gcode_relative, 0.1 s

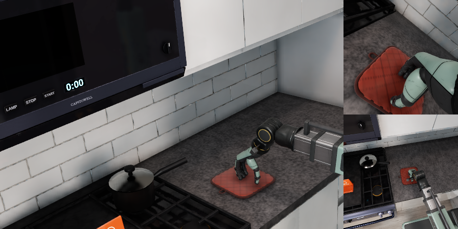R 124 -582 26, 0 9 -100, 0 -100 -9, 55, tips 15 12 124, 21 82 126, 4 82 125, -12 82 122. Camera 1273 439 971, -58 -71 -40, -74 66 -11

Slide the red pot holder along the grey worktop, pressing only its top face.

G91 G1 X-0.2 Y2.0 Z0.1 A0.0 B0.0 C0.0 S53.7
